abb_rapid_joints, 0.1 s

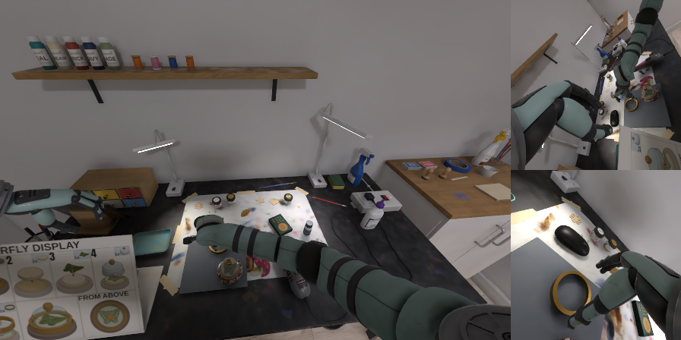R joints 49 9 -53 68 34 -94 105, 538 -16 79, 0 0 -100, 96 -29 0, 81, tips 13 -11 103, 18 89 104, 3 89 106. L joints 69 91 -61 113 141 -55 -23, 440 241 383, 7 -16 -98, -42 89 -17, 30, tips 13 -18 105, 18 -61 105, 4 -60 105. Torso joints 317. Base. Camera 108 -24 711, 76 -24 -61, -29 -96 2
T_ROB_R: MoveAbsJ [48.8,8.7,-53.4,68.2,33.5,-93.7,105.2], vmax, fine, tool0;
T_ROB_R: g_MoveTo 80.6;
T_ROB_R: Set_thumb [13.0,-10.6,103.2];
T_ROB_R: Set_index [17.6,89.1,104.0];
T_ROB_R: Set_middle [3.2,89.1,105.6];
T_ROB_L: MoveAbsJ [69.0,91.3,-60.9,112.9,141.1,-54.5,-23.5], vmax, fine, tool0;
T_ROB_L: g_MoveTo 30.1;
T_ROB_L: Set_thumb [12.8,-17.9,104.7];
T_ROB_L: Set_index [18.1,-60.7,105.4];
T_ROB_L: Set_middle [3.5,-60.5,105.5];
Set_torso [317.5];
Set_base [0.0,0.0,0.0];

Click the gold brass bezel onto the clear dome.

T_ROB_R: MoveAbsJ [48.7,8.5,-53.8,67.2,32.9,-92.4,105.3], vmax, fine, tool0;
T_ROB_R: Set_thumb [13.1,-10.9,103.8];
T_ROB_R: Set_index [17.5,89.2,104.0];
T_ROB_R: Set_middle [3.3,89.3,105.6];
T_ROB_L: g_MoveTo 29.8;
T_ROB_L: Set_thumb [13.2,-18.4,104.4];
T_ROB_L: Set_index [17.6,-61.1,105.3];
T_ROB_L: Set_middle [3.6,-60.4,105.5];
Set_base [0.1,-0.1,0.0];
